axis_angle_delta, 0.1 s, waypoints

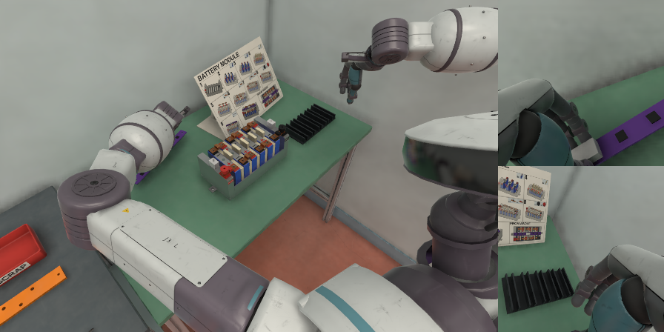R 638 -339 299, -1 0 -100, 86 -52 -1, 31, tips 21 32 154, 34 84 155, 9 84 155. L 966 259 53, 0 0 -100, -83 -55 0, 18, tips 21 -38 152, 34 -76 154, 8 -77 154. Base. Camera 101 331 850, 58 -32 -75, -50 -87 -2

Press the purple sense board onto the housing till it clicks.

right position: 0.0 0.0 0.0; rotation: -0.37 0.30 -0.88 0.6; gripper: 3.2; thumb: 0.0 0.0 0.0; index: 0.0 0.0 0.0; middle: 0.0 0.0 0.0
left position: 0.0 0.0 0.8; rotation: 0.92 -0.40 -0.01 0.5; gripper: 0.4; thumb: 0.3 -2.7 -1.0; index: -0.2 1.4 -0.5; middle: -0.1 1.3 -0.5
base: 0.0 0.1 0.0
